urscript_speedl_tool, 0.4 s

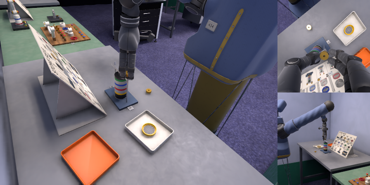R -14 348 532, 1 100 1, -4 1 -100, 26, tips 0 -25 177, 15 24 178, -15 24 178. Base. Camera 1347, 5 65 76, 100 -8 0

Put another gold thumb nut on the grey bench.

speedl(in_tool([0.003, -0.001, -0.001, 0.00, 0.00, 0.27]), a=5)
rq_move(225)
set_thumb([0.000, -0.003, 0.000])
set_index([0.000, -0.008, 0.000])
set_middle([0.000, -0.005, -0.001])
set_base([0.000, 0.000, 0.000])
